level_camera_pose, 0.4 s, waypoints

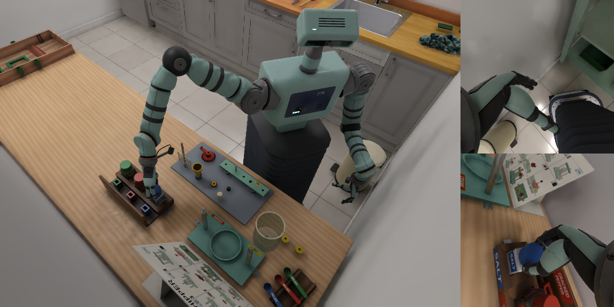R -264 919 553, 0 100 0, -3 0 -100, 38, tips 13 13 105, 18 64 105, 4 63 105. L 537 1141 683, -55 77 34, -53 -63 57, 81, tips 13 10 103, 18 -89 104, 3 -90 105. Base. Camera 1896, 2 78 63, 100 -2 0
R434730388500600500497500400038t500500500i500500500m500500500 L634785421445577534447437557081t500500500i500500500m500500500 B500500500

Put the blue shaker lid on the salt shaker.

R434730388500600500527501404045t500495500i500505500m500506500
